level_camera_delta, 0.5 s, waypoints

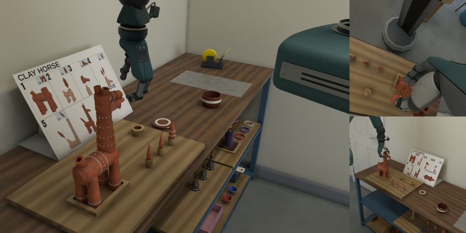R -105 329 801, -43 77 47, 49 64 -59, 39, tips 15 20 125, 21 73 126, 4 74 125. Base. Camera 648, 2 46 89, 100 -4 0

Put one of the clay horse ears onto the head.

R546517550498584517486t500506500i501495500m500495500 B500500500
